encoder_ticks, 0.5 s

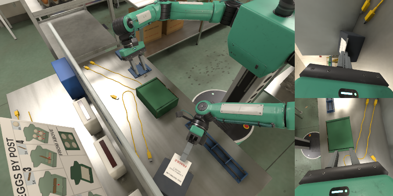R joints 93 32 -77 65 -66 91 -61, 718 -167 161, -9 50 -86, 99 13 -2, 36. L joints 111 28 -132 99 -151 79 32, 768 261 84, 84 46 -29, -25 -14 -96, 0. Torso joints 551. Base. Camera 967 360 726, -28 -52 -81, -87 49 -2
3108,2416,1169,2791,1296,3084,1356,36,3309,2365,541,3174,328,2949,2411,0,551,0,0,2048

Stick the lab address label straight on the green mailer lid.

3108,2416,1169,2790,1296,3085,1355,28,3309,2365,542,3174,328,2949,2411,2,551,0,0,2048
